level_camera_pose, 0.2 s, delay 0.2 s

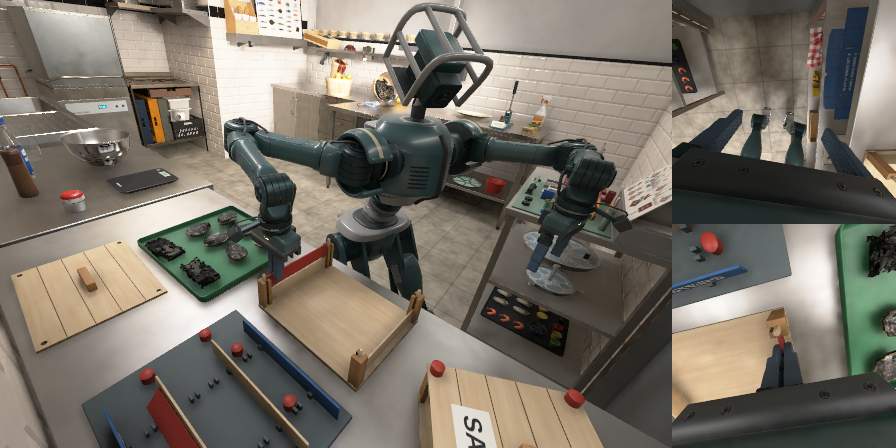R -101 459 539, -1 100 0, -75 -1 66, 3. L 523 390 567, 0 100 0, -82 0 -57, 110. Base. Camera 543, 4 51 86, 100 -8 0
R475615385499600500425499566003 L631597392500600500418500443110 B500500500

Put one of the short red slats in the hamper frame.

R475616385499600500425499566000
